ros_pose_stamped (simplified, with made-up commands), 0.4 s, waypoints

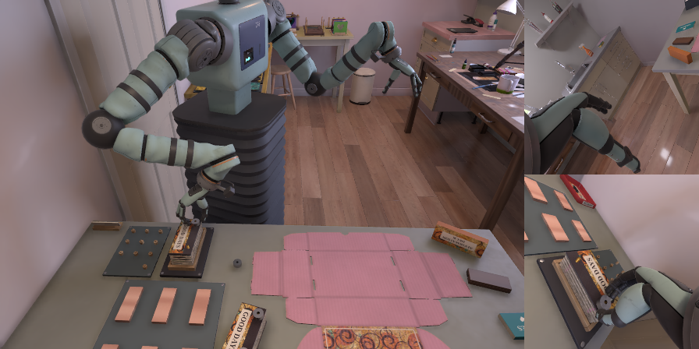R 68 -426 902, 0 0 -100, -79 -62 0, 28, tips 13 19 104, 20 60 105, 6 60 105. L 525 184 1115, 0 0 -100, -100 0 0, 81, tips 13 10 103, 18 -89 104, 3 -90 105. Base. Camera 525 -971 1519, -34 75 -57, 92 40 -3
right_pose: {position: {x: 0.0681, y: -0.4263, z: 0.9025}, orientation: {x: 0.899, y: -0.438, z: -0.002, w: 0.000}}
right_gripper: {position: 0.0284}
right_thumb: {thumb_x: 0.0128, thumb_y: 0.0193, thumb_z: 0.1043}
right_index: {index_x: 0.0197, index_y: 0.0603, index_z: 0.1049}
right_middle: {middle_x: 0.0057, middle_y: 0.0604, middle_z: 0.1050}
left_pose: {position: {x: 0.5249, y: 0.1837, z: 1.1155}, orientation: {x: 0.707, y: -0.707, z: -0.001, w: 0.001}}
left_gripper: {position: 0.0806}
left_thumb: {thumb_x: 0.0128, thumb_y: 0.0103, thumb_z: 0.1033}
left_index: {index_x: 0.0178, index_y: -0.0890, index_z: 0.1043}
left_middle: {middle_x: 0.0034, middle_y: -0.0895, middle_z: 0.1052}
base: {forward: 0.0000, left: 0.0000, turn_left: 0.000}

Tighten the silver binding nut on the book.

right_pose: {position: {x: 0.0678, y: -0.4264, z: 0.8991}, orientation: {x: 0.912, y: -0.409, z: -0.001, w: 0.002}}
right_gripper: {position: 0.0177}
right_thumb: {thumb_x: 0.0126, thumb_y: 0.0225, thumb_z: 0.1042}
right_index: {index_x: 0.0197, index_y: 0.0538, index_z: 0.1050}
right_middle: {middle_x: 0.0057, middle_y: 0.0531, middle_z: 0.1051}
left_pose: {position: {x: 0.5250, y: 0.1835, z: 1.1155}, orientation: {x: 0.707, y: -0.707, z: -0.001, w: 0.001}}
base: {forward: 0.0000, left: 0.0001, turn_left: 0.000}
